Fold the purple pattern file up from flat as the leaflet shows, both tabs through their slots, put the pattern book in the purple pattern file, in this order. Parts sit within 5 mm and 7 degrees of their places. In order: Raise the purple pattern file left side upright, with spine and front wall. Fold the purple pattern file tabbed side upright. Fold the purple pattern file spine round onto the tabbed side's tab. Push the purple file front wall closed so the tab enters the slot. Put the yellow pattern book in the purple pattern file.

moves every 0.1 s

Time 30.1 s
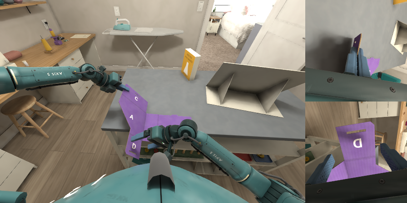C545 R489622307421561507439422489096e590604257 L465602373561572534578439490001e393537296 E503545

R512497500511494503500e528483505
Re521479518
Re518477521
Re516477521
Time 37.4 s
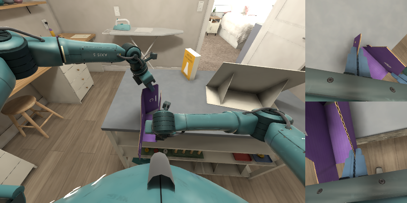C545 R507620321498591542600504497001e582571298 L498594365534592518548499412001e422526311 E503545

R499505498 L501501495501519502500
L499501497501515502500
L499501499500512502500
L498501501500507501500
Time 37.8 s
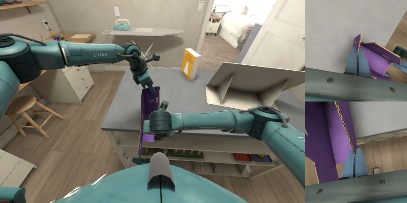C545 R506619321501591542600500497001e581570299 L499594362538592508523499403001e421529311 E503545

hold
hold
hold
R498506498500499496500
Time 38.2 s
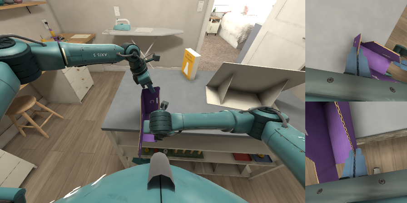C545 R506619321501591542600500497001e581570299 L499594362538592508522499402001e421529311 E503545

R497506498500499493500
hold
R499506498500498498500
hold
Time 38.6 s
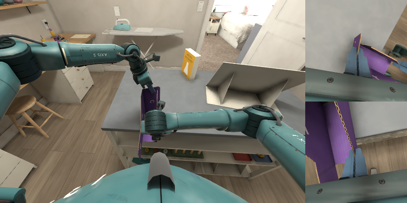C545 R505619321506590542600495497001e577570300 L499594362538592508522499402001e421529311 E503545

hold
L498503501501508502500
L499504498501514502500
L498505498501514502500
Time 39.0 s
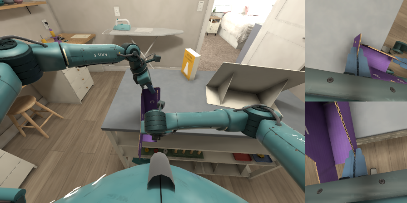C545 R505619322506590542600494497001e577570300 L500594361539592504512500401001e421530311 E503545

L497505499501512502500
L497505500500510502500
L497505501500509502500
L497505501501508502500
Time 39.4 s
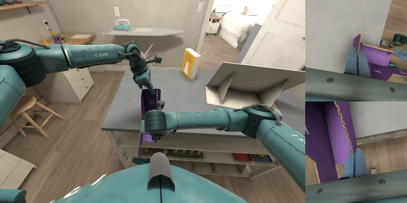C545 R505619322506590542600495497001e577570300 L500594359539592499499499400001e422532312 E503545

L497505502501507502500
L497505503501505502500
hold
hold
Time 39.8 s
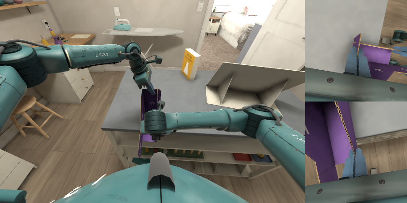C545 R505619322506590542600495497001e577570301 L500594358539592497492500400001e422532312 E503545

R500506498500498499517
hold
L497505502
hold
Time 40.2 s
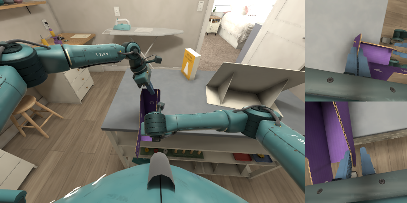C545 R505621321506590542600494499018e577570300 L499594359538592497491500400001e422532312 E503545

R499495498500500501500
R499486494500501502500
R496478491500502503500e500484507 L498504505
R492474490500502504500e496478510 L499504512
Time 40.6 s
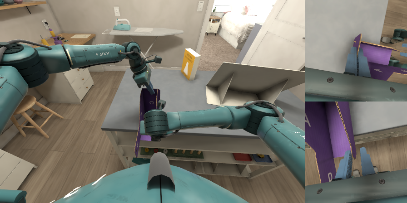C545 R504614318504590542600497497018e577567301 L499594360538592496491500400001e423533312 E503545

R485476493500502503482e488482510 L500503520
R477483499500501502500e477491508 L501503526500499501500
R470491504e470495507 L502503528
R467496507 L501504528501498500500
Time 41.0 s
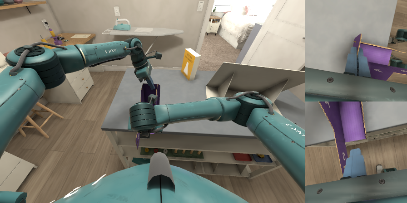C545 R493607317502590543600500495000e568562305 L500594370537593495491499400001e432535314 E503545

R467501508 L501504525
R468507508 L501505522
R475515507 L501505515
R486525505
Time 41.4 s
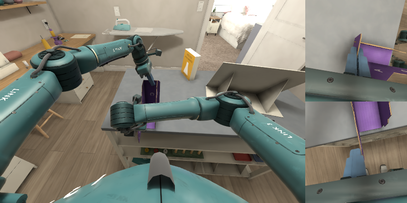C545 R481612320502590543600500495000e555562306 L500594377537593496492498400001e442537315 E503545

R499527503 L500505504502499500500
R514523501
R525515501e526510496
R531508501
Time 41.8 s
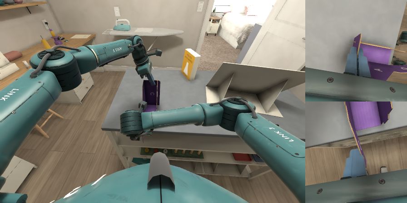C545 R486619321501590543600501496000e560566305 L500594378537593497493500400001e441537315 E503545

R535506505
R532503513499501500500
R524500518
R515500521
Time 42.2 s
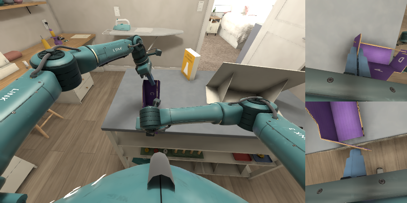C545 R499620326502591542600500496000e573565303 L500594378538593497494500400001e441537315 E503545

R508500518
R503500514
R501500510
R500500507
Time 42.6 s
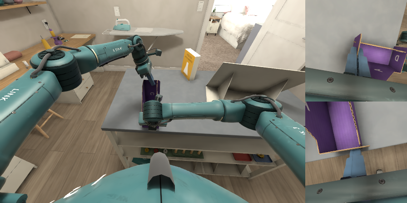C545 R501620332502591542600500495000e575564303 L500594378538593497493500400001e442537315 E503545

R500500504
hold
R500500498
R500499491
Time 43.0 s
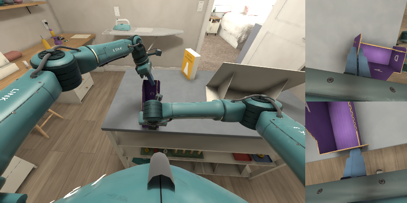C545 R501620332502591542600500495000e575563303 L500594378538593497493500400001e442537315 E503545

R501498485
R503495482
R503494485
R502497493
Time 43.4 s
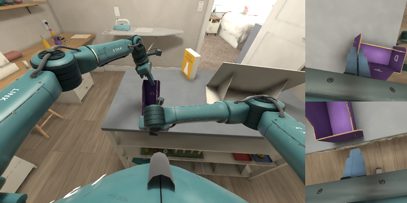C545 R502618325502591542600500495000e576563303 L500594378537593497493500400001e442537315 E503545

hold
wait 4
R499501501
hold
hold
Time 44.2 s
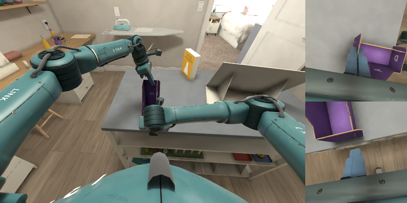C545 R502618325502591542600500495000e576563303 L500594378537593497492500400001e442537315 E503545

hold
L500505501500500500517
hold
hold
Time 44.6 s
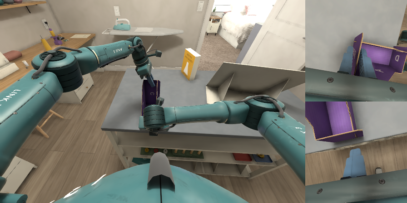C545 R502618325502591542600500495000e576563303 L500595377537593496492499400018e442538314 E503545

hold
R506496499500500500540 L498494501
R515491497500500500540 L494484502
R525484495500500500540 L486476498
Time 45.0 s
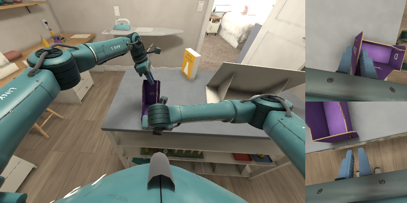C545 R507615324502591542600500495016e579562302 L498591378538593497492500400018e441536314 E503545

R534478493500500500540 L475474491
R539473496501500500540e539486487 L465478485
R540469503503500499540 L460487480500500500500e448486487
R540467509504501499540 L458494476e447488482
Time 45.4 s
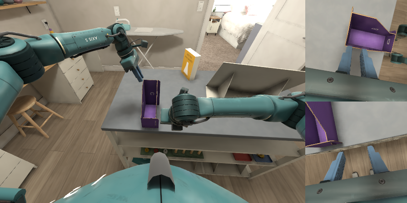C545 R524602324502589545600500495052e596555297 L482583370537593497493500400018e422529311 E503545

R538465514505502499538 L456496474500500500500
R537464516506501499500 L456496474
R536465516506501499500 L456496475
R537464516507501499500 L456496475
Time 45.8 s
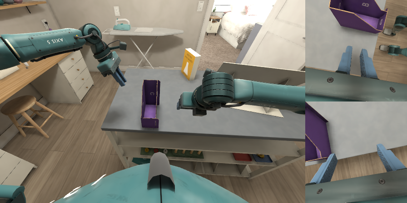C545 R540586330503585553600500494085e610546288 L463581359538593498493500400018e401527301 E503545

R537464516507501499500 L456497474
R537465516506502499500 L456497475
R538467517506502499500 L456496475500500501500
R541470518507502499500 L456496475
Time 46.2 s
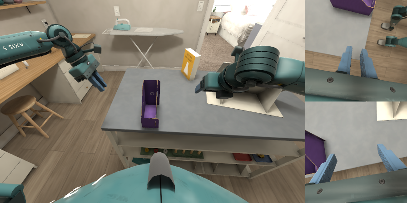C545 R557571338506579561600500491085e621539277 L444579347537593498493501400018e385528287 E503545

R543474519507501499500 L456497475e475502467
R544479520508501499500 L456497475e477502465
R547483521509502499500 L456497475
R548488521508502498500 L457497475
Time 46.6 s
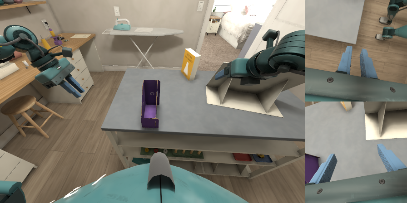C545 R577563347508572569599499489085e629538263 L424578336538593498493500400018e374530271 E503545

R549490521508502499500 L457496476
R548490521508502499500 L461497478
R549489521509502499500 L467497481
R548490520509501499500 L478498488
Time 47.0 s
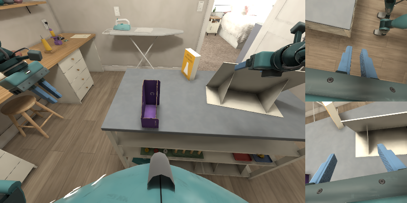C545 R599558356511562578599499487085e633539253 L409576327538592498493500400018e369534257 E503545

R549490520508501499500 L490500495
R548489521508502499500 L498500499500500501500
R548490521509502499500
R548490520509502499500
